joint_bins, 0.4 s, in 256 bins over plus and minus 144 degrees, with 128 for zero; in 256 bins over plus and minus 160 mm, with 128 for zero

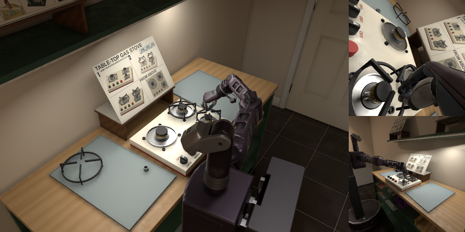R joints 84 94 -98 44 142 -70 -99, 319 -656 928, 16 -14 -98, 84 54 6, 0, tips 12 32 104, 20 44 106, 6 45 105, -8 35 47, -18 35 43. Torso joints 632. Base. Camera -84 494 1873, 35 -69 -64, -89 -46 0

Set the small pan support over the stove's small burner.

127 127 126 127 131 128 126 0 128 128 128 128 128 128 128 128 128 128 128 128 128 128 128 128 128 128 128
